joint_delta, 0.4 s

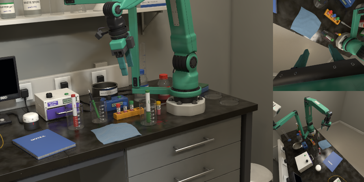R joints 31 5 105 84 60, 289 -171 1154, -21 12 -97, -98 1 21, 67. Camera 1576 219 1445, -93 -26 -27, -26 97 -5

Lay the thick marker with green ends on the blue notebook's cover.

R536565577529101489
